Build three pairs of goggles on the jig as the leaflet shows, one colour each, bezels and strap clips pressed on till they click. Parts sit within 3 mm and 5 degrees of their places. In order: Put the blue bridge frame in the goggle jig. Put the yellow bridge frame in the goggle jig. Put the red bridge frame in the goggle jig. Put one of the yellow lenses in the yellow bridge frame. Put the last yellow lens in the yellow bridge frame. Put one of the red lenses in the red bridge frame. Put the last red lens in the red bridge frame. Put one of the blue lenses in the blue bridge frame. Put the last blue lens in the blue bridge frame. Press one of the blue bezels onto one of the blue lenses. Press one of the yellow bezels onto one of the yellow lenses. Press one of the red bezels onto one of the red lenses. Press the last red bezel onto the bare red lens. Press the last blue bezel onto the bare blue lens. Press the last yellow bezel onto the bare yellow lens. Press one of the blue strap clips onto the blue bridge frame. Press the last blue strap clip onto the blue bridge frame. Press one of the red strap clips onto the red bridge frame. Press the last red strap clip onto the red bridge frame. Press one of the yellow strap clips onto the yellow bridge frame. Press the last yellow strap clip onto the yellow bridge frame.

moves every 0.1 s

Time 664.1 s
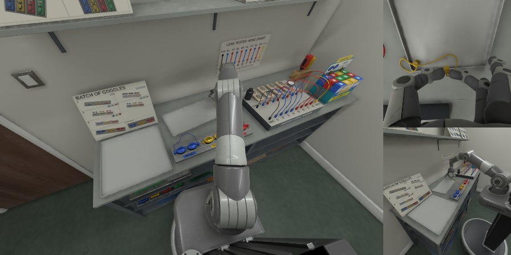C551 R557676458498600507459493591007t500483658i530600674m500513660r470599675e539580360

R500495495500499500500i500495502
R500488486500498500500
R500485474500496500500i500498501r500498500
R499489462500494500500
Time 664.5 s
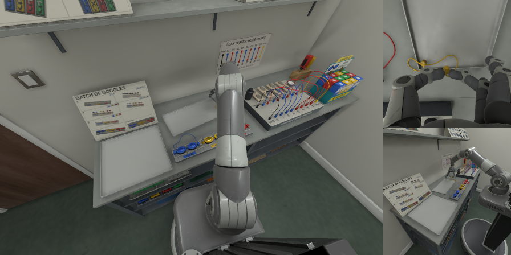C551 R557672452497600507456493590007t500483658i530596676m500513660r470597676e538570356

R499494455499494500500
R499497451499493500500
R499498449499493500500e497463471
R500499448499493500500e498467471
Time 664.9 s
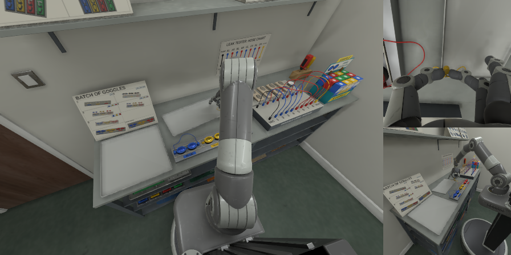C551 R557670430497600507447492584007t500483658i530595676m500513660r470595676e537551343

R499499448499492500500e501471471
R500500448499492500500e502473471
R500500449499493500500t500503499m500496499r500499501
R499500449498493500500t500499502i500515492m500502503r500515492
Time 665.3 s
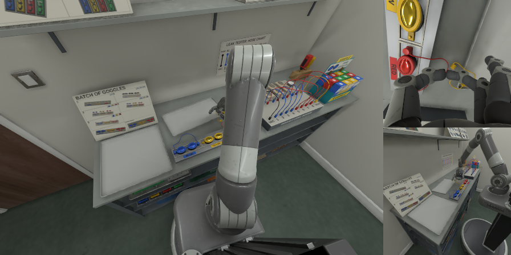C551 R556670407496600507437492577000t500486656i530595676m500507657r470595676e538538329

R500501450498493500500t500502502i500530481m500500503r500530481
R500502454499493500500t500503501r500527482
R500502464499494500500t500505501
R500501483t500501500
